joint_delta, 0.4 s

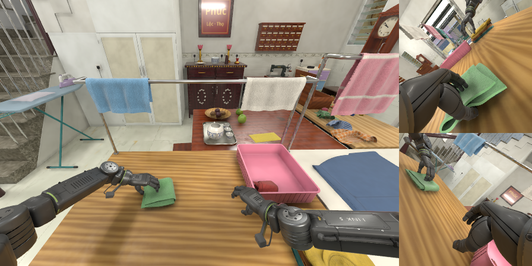R joints 87 65 -121 134 -7 -42 93, 456 -144 882, 36 20 -91, 80 43 41, 45, tips 12 11 105, 18 68 106, 4 68 105, -11 68 102, -23 69 92. L joints 62 46 -82 60 139 -59 -94, 563 222 802, 5 -31 -95, -16 94 -31, 46, tips 12 -10 104, 17 -69 105, 4 -69 105, -10 -69 102, -23 -70 92. Torso joints 690. Base. Head 0 32. Camera 143 0 1382, 85 0 -53, 0 -100 0

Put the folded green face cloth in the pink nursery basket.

R500500500500500500500501t500500500i500500500m500500500r500501500l500500500 L536499459534431530571499t500500500i500500500m500499500r500500500l500500500 B500500500 E500500
